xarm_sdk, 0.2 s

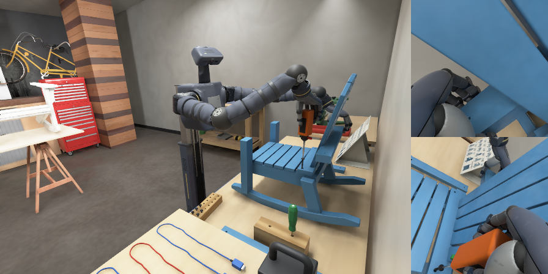R 639 -88 440, 0 -1 -100, 29 96 -1, 36, tips 15 20 124, 21 71 125, 4 72 125, -12 71 122, -27 68 109. L 738 236 329, 4 0 -100, -99 10 -4, 44, tips 16 -17 124, 21 -75 126, 4 -75 125, -13 -74 122, -28 -86 110. Base. Camera 825 -990 664, -60 74 -30, 79 61 -7
right.set_servo_cartesian([639.1, -87.8, 439.8, -179.5, 0.4, 162.9])
right.set_gripper_position(321)
right.move_thumb(15.3, 20.3, 124.2)
right.move_index(21.3, 71.5, 125.2)
right.move_middle(4.2, 71.6, 125.0)
right.move_ring(-12.0, 71.3, 122.0)
right.move_little(-27.5, 68.0, 109.3)
left.set_servo_cartesian([737.6, 235.6, 328.7, -177.6, 0.2, -95.5])
left.set_gripper_position(386)
left.move_thumb(15.9, -16.7, 124.5)
left.move_index(20.9, -75.5, 125.6)
left.move_middle(3.9, -75.0, 125.0)
left.move_ring(-13.0, -73.8, 121.8)
left.move_little(-27.7, -86.4, 110.1)
base.move(0.0, 0.0, 0.0)

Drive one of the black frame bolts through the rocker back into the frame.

right.set_servo_cartesian([637.0, -89.4, 438.8, -179.6, 0.5, 162.9])
right.set_gripper_position(188)
right.move_thumb(16.2, 52.9, 113.8)
right.move_index(20.5, 54.1, 120.3)
right.move_middle(4.2, 62.6, 123.0)
right.move_ring(-11.3, 66.5, 120.9)
right.move_little(-27.4, 67.9, 109.2)
left.set_servo_cartesian([735.9, 233.8, 332.7, -177.0, 0.2, -95.9])
left.set_gripper_position(252)
left.move_thumb(17.4, -60.7, 108.2)
left.move_index(20.6, -47.4, 116.7)
left.move_middle(5.0, -63.2, 121.9)
left.move_ring(-12.5, -66.5, 120.1)
left.move_little(-27.9, -87.8, 109.4)
